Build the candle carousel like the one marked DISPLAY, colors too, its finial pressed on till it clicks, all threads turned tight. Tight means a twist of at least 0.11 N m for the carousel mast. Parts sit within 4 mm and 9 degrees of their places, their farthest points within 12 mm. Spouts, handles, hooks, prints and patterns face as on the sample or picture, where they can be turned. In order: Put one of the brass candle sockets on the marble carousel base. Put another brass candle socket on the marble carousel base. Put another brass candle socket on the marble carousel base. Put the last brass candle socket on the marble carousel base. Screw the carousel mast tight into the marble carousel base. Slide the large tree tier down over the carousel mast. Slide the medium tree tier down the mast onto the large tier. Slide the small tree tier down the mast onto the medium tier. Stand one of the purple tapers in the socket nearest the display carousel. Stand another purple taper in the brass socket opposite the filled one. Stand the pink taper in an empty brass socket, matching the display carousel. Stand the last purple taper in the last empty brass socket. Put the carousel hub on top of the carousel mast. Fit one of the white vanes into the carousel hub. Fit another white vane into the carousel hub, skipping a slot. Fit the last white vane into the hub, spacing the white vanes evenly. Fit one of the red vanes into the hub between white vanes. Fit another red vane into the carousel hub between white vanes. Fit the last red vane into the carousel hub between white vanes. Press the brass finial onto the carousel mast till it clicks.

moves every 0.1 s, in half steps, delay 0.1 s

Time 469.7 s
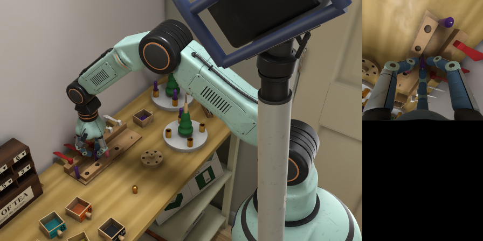C542 R432750489500600501422500562018t500484647i515509646m485509647e493633458

Rt500505500i496497500m505497500
Ri496497500m505497500
Rt500505497i494497497m507496496
Rt500514492i483491489m517490488
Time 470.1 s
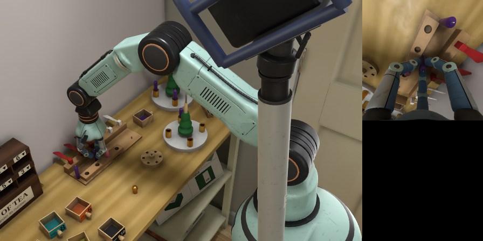C542 R432751489500600501422499562010t500488648i512507647m489507648e493634458

Rt500522486i474485480m526485479
R500498500t500523485i473484478m527484477
R500484500t500522486m527485479
R500466500
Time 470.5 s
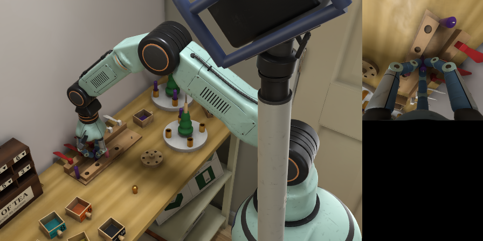C542 R432751489500600501422500562006t500490646i511506646m490506646e493634458

R504450500
R513442502499504498500
R532432507499512498500
R554426513500520500500
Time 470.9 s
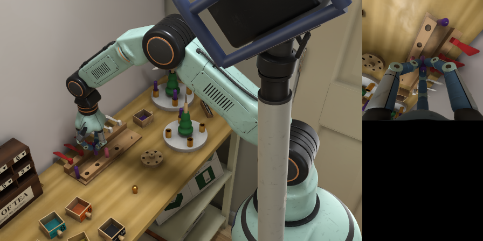C542 R434741490500600501422500563006t500490646i511506646m490506646e496627457

R576442517500524500500
R591464519500526500500
R599484520499524498500
R601494521499524498500
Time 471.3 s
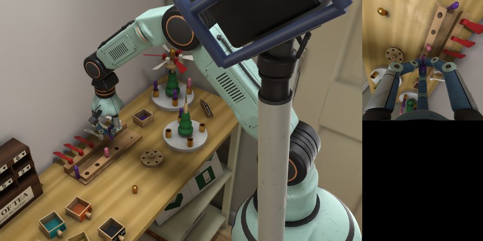C542 R449729493499600501434499576006t500490646i511506646m490506646e508614455

R605500523499524498500
R607502522499524498500
R607506522499526498500
R604510521502528499500
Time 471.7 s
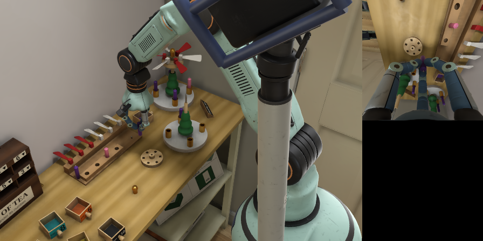C542 R472728498500600500449500586006t500490646i511506646m490506646e520606456

R601516521502526499500
R601524521499522498500
R597530521499522498500
R590534520501522497500
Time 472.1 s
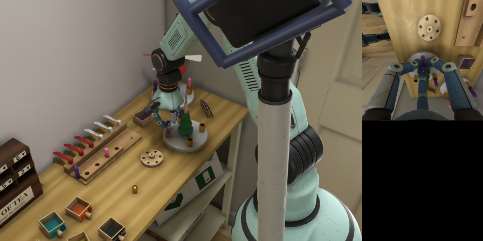C542 R495732503499600500467500594006t500490646i511506646m490506646e529602458

R570528513501516497500
R543516508500510500500
R521508504
hold
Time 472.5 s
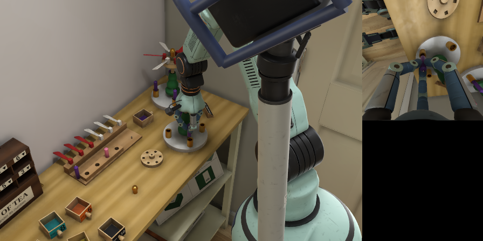C542 R511738506500600500479500598006t500490646i511506646m490506646e533603463

hold
hold
R500500500
hold
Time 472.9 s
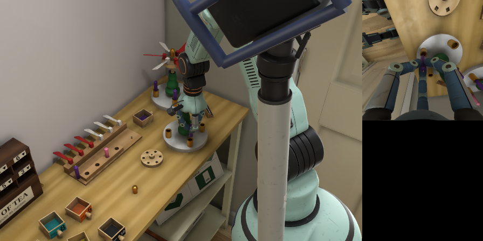C542 R512738506500600500479500598006t500490646i511506646m490506646e533603463

hold
R498510501
R497518502
R497520502
R498520501
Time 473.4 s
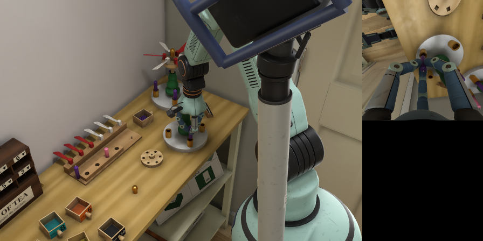C542 R511740507500600500479500598006t500490646i511506646m490506646e532604464

R500518500
R500516500
R500516500
R502516499
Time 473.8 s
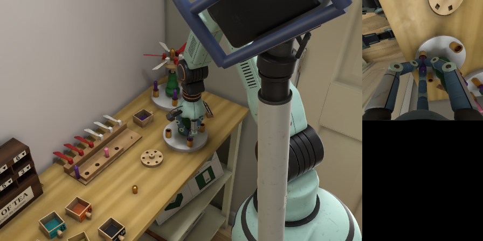C542 R511744507500600500479500598006t500490646i511506646m490506646e531606467

R502516499
R500516500
R500512500
hold
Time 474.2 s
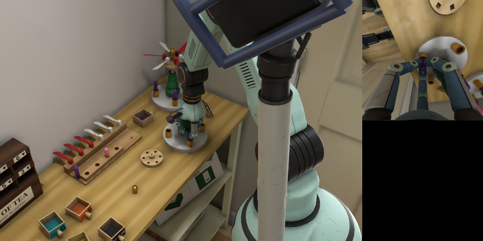C542 R511746506500600500479500598006t500490646i510506645m491506646e530607468

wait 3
R500506500t500511494i485492491m514491491
R500500500t500499500i499500500m501500500
Rt500498500i502501500m498501500
Rt500497500i503502500m497502500
Rt500494500i505503500m495503500
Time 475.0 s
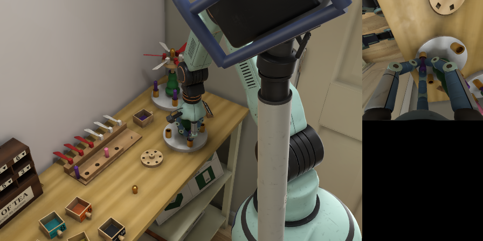C542 R511746506500600500479500598010t500488646i512507646m489506646e530607468

Rt500493500i505503500m495503500
Rt500496500i502501500
R500494500
R500480500
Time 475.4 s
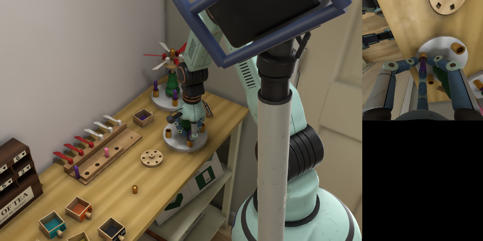C542 R511746506500600500479500598022t500481646i517510646m484509646e530607468

R500464500500496500500t500499500i501501500
R500446500500484500500
R500428500500470500500
R497412499500458500500m499500500
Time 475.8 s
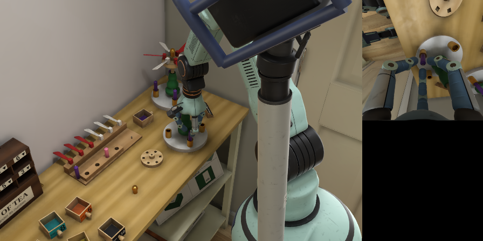C542 R511738506500600500474500597023t500480646i517510646m483510646e533603463

R485408497500446500500
R457422490500438500500
R430446487499434498500
R410472482499436498500
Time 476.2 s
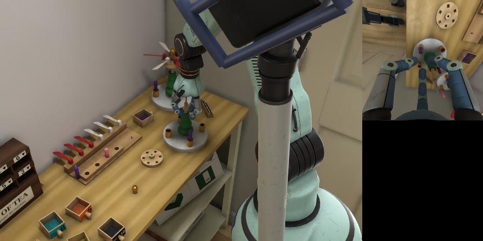C542 R507719505500600501440499580024t500480646i517510646m483510646e538596451

R401492480498444501500
R399500479498448501500
R400502481500446500500
R401508480498444501500
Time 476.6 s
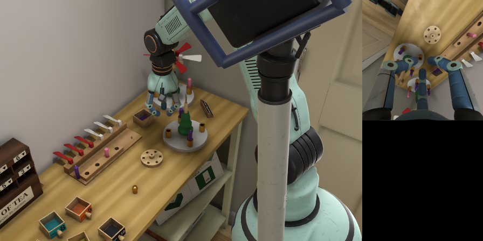C542 R486716501500600500411500545024t500480646i517510646m482510646e531598451

R401516480499442503500
R404530481499442503500
R411542481499444503500
R418558482499446503500
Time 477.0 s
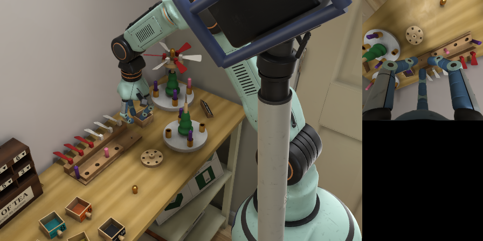C542 R464719497501600500400501503024t500480646i517510646m482510646e519605453

R427566484501450502500
R433572487501450502500
R441568490499454503500
R459550493499468503500
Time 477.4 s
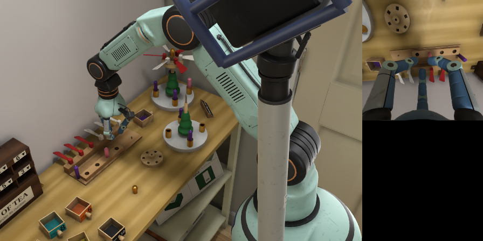C542 R447733493500600500407500463024t500480646i517510646m482510646e505617457

R476530495501480502500
R491514496
R497504499500498500500
hold
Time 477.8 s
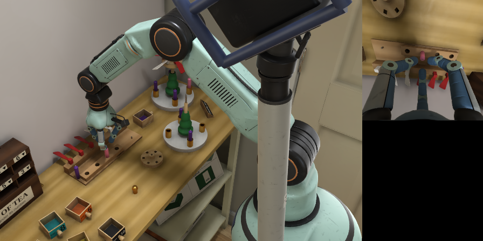C542 R441741492500600500415500448024t500480646i517510646m482510646e500624458

hold
hold
R500514500
R500530500
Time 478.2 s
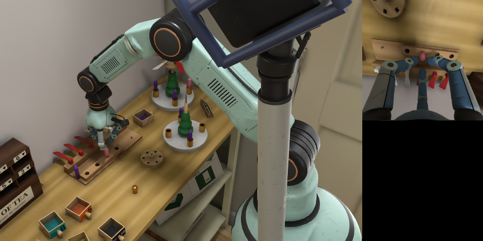C542 R441741492500600500415500448024t500480646i517510646m482510646e500624458

R500538500
R500538500t500504500i497498500m504498500
R500530500
R502522499t500504500m504498500
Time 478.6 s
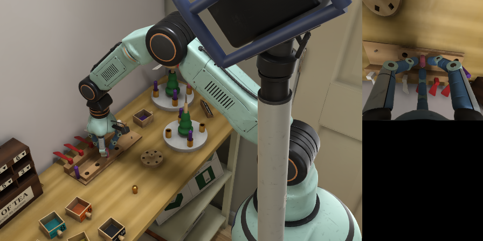C542 R441749492500600500415500448021t500482646i516510646m484509646e497628459

Rt500504500i497498500m504498500
Rt500504500i497498500m504498500
R500500500t500504500m504498500
Rt500504500i497498500m504498500
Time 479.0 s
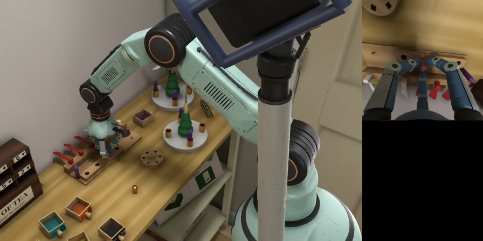C542 R441751492500600500415500448012t500487646i513507646m488507647e497629460

Rt500501500i499500500m501499499
Rt500508496i489494494m512493493
R500498500t500517490i479488485m522487484
R500484500t500522486i473484479m527484478
R502468499i474485480
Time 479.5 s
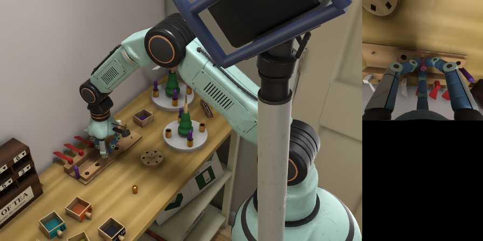C542 R441751492500600500415500448008t500489646i511507646m490505646e497629460

R508454498m526486480
R520450491500502500500t500515491i481489487m520489486
R547460478500510500500t500514492i482489488m518490488
R577476465500516500500
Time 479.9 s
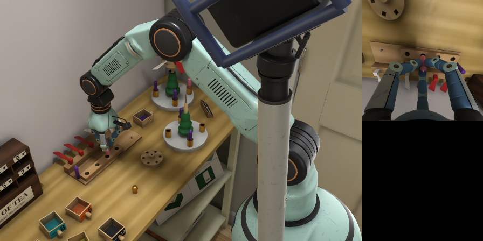C542 R443742491500600500414500448007t500490646i511507645m491505646e501623458

R595482460500518500500
R599482460499518498500
R601484468499518498500t500516490i479488486m521489485
R604486480499518498500t500518488i477486483m524487482
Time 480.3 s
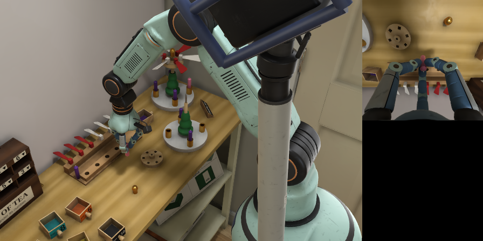C542 R462737483499600500408499460007t500489646i511506645m490505646e512609452

R605490495499520498500t500520487i475485481m526486480
R606492509499520498500t500518489i477486484m523488483
R605496523499520498500t500516491i480488486m521489486
R602498534499520498500t500514492i482489488m518490488
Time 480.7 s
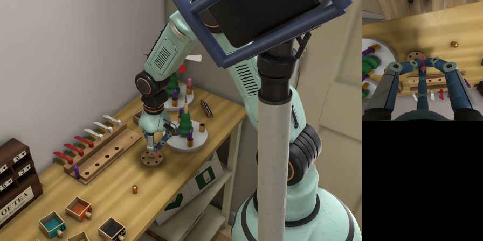C542 R485735481499600500404499473007t500490645i511506645m491505645e524601450

R600500542499518498500t500516491i479488486m521489485
R599500545502518499500t500518489i477486483m524487483
R591502554502522499500t500520487i475485480m526486480
R581504566501522497500i475485481
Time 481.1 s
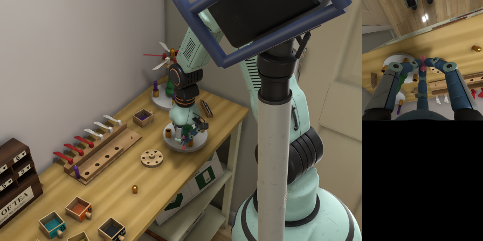C542 R507735490499600500401499488007t500489645i511506645m491505646e534598452

R560506585499520498500
R539508597499520498500
R519510602501518497500t500518490i477486484m523488483
R503510599502516499500t500519488i476486482m525487481
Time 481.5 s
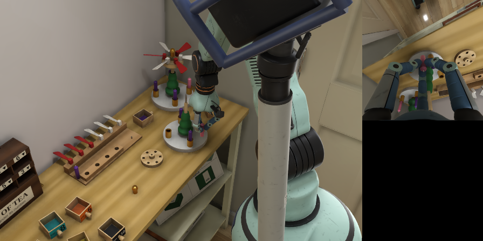C542 R521736507499600499400499504006t500490645i511506645m491505645e538601462

R498508577502514499500t500520488i475485481m526486480
R498506549502508499500
R499502523503504501500t500518489i477486483m523488483
R499500507t500514492i482489488m519491488
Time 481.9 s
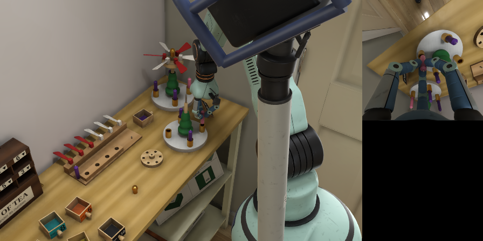C542 R522738524500600499401500514006t500490645i511506645m491505645e537607472

hold
hold
hold
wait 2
R501510502
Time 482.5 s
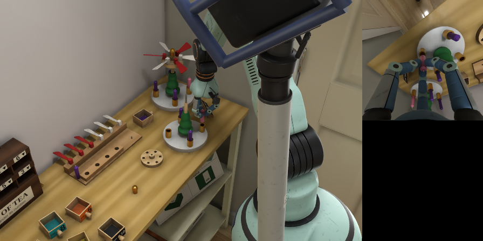C542 R522738525500600500401500515007t500489645i511506645m491505646e537607472

R502520503
R501524502
R500520500
R500518500
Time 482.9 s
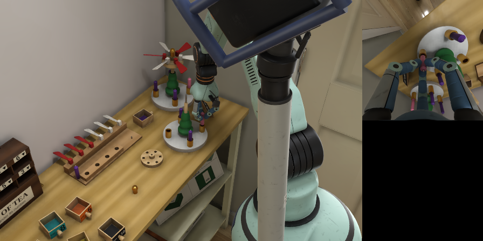C542 R522742526500600500401500515007t500489645i511506645m491505646e537609474

R500516500
R500516500
R500518500t500515492i481488487m520490487
R500516500t500517490i478487484m522488484
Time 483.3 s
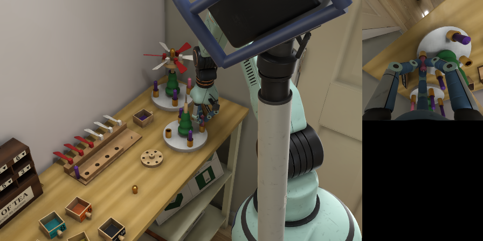C542 R522745526500600500401500515007t500489645i511506645m491505646e536611476

R500514500t500519488i476485482m525487481
Rt500520488i475485481m526486481
R500512500
Rm525487481
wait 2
R500506500t500510494i486492492m514493492
R500502500t500500501i499500500m501500500
R500502500t500498500i502501500m498501500
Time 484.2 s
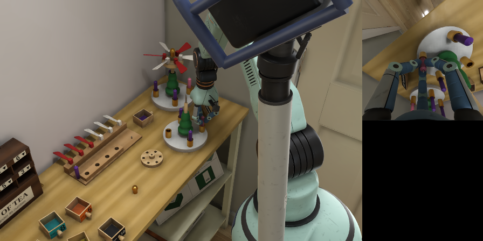C542 R522746526499600500401499514007t500489645i511506645m491505645e536612477

R500502500t500496500i503502500m497502500
hold
Rm498501500
R500498500t500498500m497502500
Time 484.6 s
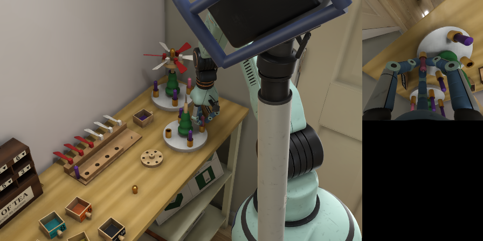C542 R522746526500600500401500515014t500485646i514508645m488507645e536612477

R500484500t500497501i501501501m497502501
R500466500t500496501i502501501m496502501
R500446500500496500500i502501501
R502430499500492500500
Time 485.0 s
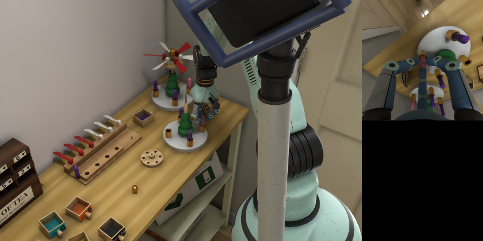C542 R522742526500600500401499515019t500482646i515509646m485509646e537610475

R500412500500488500500t500499500m499501500
R499402498499484498500i501501500
R494398497499484498500
R482402492500484500500
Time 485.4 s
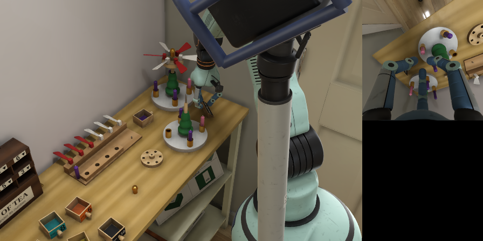C542 R522723525500600501400500506023t500480647i517509646m483510646e540601464

R458416478498482501500
R435438466498480501500
R419464459500480500500
R412486454500482500500
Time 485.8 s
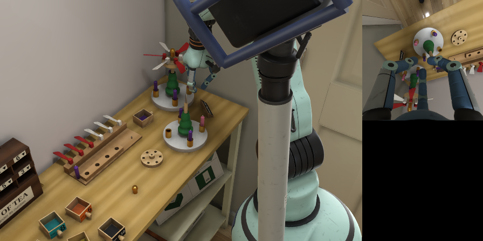C542 R514705521500600500400500492024t500480647i517510646m483510646e542595453

R408496451498482501500
R408500451498484501500
R408500451500486500500
R409500453500484500500
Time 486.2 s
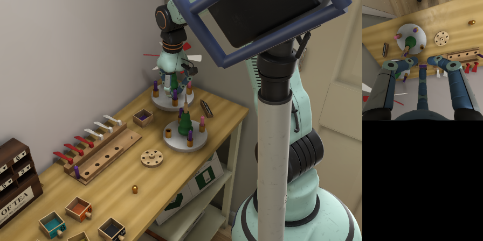C542 R494703510500600500402500479024t500480647i517510646m483510646e537595449

R409502453498484501500
R408502451498486501500
R408502451499484503500
R408504451499484503500
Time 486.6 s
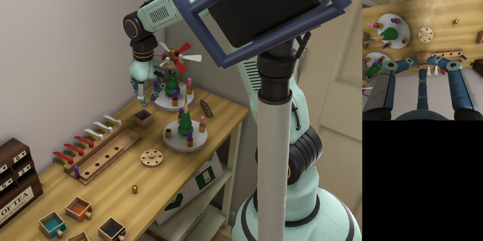C542 R473703499501600500405501468024t500480647i517510646m483510646e529598448

R411514452498484501500
R413526455500482500500
R416540458501482502500
R422552459499484503500
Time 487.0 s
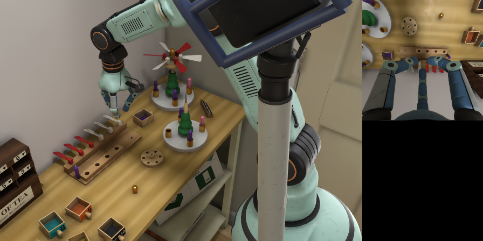C542 R453706489501600500410501456024t500480647i517510646m483510646e518603448

R431564463498486501500
R435574466498484501500
R436578468501484502500
R437578467501484502500
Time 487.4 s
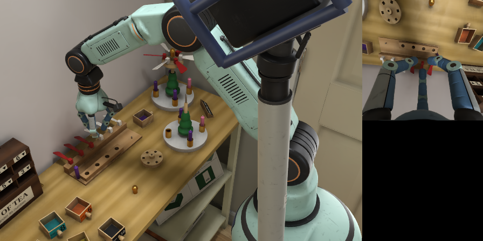C542 R437720480501600500416500445024t500480647i517510646m483510646e505613449

R440574467499486503500
R442570471499486503500
R457554476501490502500
R473534485501494502500
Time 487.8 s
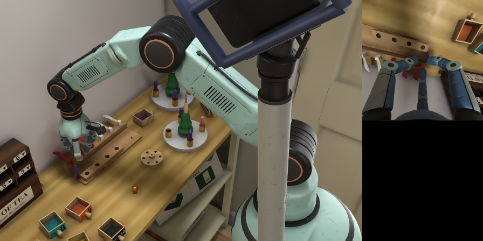C542 R424736473500600500423500436024t500480647i517510646m483510646e493627448

R487514494
hold
R500500500
hold
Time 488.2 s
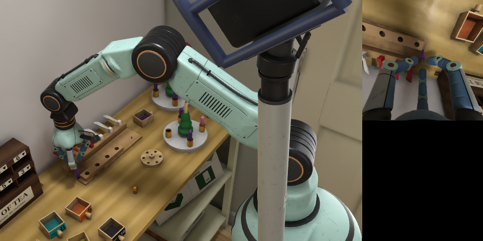C542 R420741471500600500425500434024t500480647i517510646m483510646e489631448

hold
R503514501
R503530501
R501538502
R500538500t500505500i496498500m504498500
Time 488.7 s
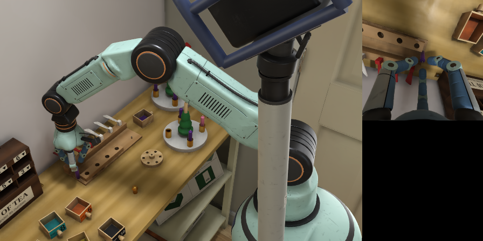C542 R420744471499600500425500434024t500480647i517510646m483510646e489633448

R500530500
R502520499t500505500m504498500
R500508500t500505500i496498500m504497500
Rt500505500i496498500m504497500
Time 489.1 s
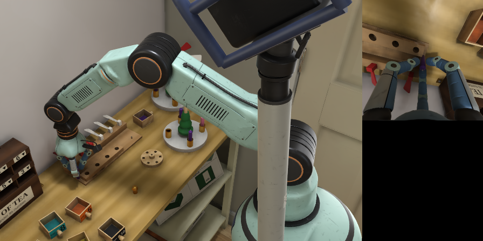C542 R420751471500600500425500434016t500485647i514508646m486508646e487636449

Rt500505500i496498500m504497500
Rt500501499i499499499m501499499
Rt500509495i489493493m512493493
R500502500t500517489i479487485m522487484
